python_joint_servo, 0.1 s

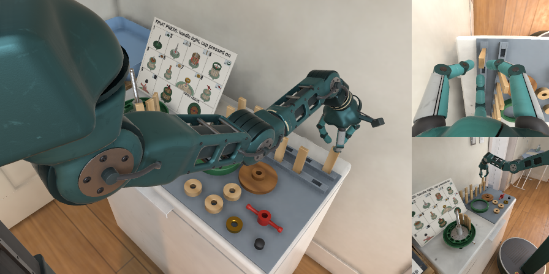R joints -12 52 47 -25 -56 -151, 724 77 150, 14 -10 -99, -97 20 -16, 27, tips 0 -22 153, 19 11 152, -19 11 152. Torso joints 759. Base. Camera 79 -269 789, 36 61 -71, 87 -50 1
arm.servo_j([-0.207, 0.910, 0.812, -0.440, -0.970, -2.640])
arm.gripper.move(0.027)
arm.move_thumb(0.000, -0.022, 0.153)
arm.move_index(0.019, 0.011, 0.152)
arm.move_middle(-0.019, 0.011, 0.152)
torso.move(0.759)
base.move(0.000, 0.000, 0.000)

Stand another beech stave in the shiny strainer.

arm.servo_j([-0.207, 0.912, 0.796, -0.444, -0.957, -2.634])
arm.gripper.move(0.028)
arm.move_index(0.018, 0.011, 0.152)
